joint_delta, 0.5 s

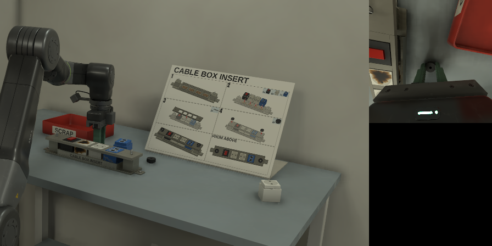R joints -59 42 58 0 80 -86, 421 480 865, 0 0 -100, 57 82 0, 24. Torso joints 264. Base. Camera 30 -1039 1352, 40 89 -24, 92 -39 8

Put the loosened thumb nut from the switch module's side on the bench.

R500500501500499500518 B500500500
